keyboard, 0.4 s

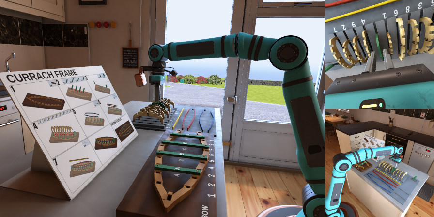R -18 211 1102, 0 100 0, -21 0 -98, 21. Camera 309, 1 23 97, 100 -3 0

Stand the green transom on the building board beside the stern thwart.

> f12 s1
